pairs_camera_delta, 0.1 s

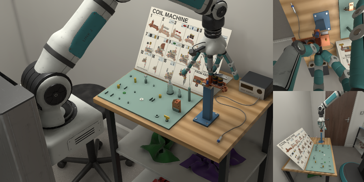R 276 -77 1642, 6 81 59, 27 -58 77, 7, tips 0 -11 146, 95 -31 143, 6 10 146, -6 9 146, -92 -30 144. Base. Camera 1162, -6 -80 -59

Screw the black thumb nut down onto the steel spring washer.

position x=-1 y=-1 z=-1 rotation rx=+0.4 ry=+5.2 rz=+3.9 grip=+7 thumb thumb_x=+0 thumb_y=+27 thumb_z=-20 index index_x=+5 index_y=-1 index_z=-3 middle middle_x=-13 middle_y=-23 middle_z=-18 ring ring_x=+14 ring_y=-22 ring_z=-18 little little_x=+3 little_y=+1 little_z=+1 | base forward=+0 left=+0 turn_left=+0.0
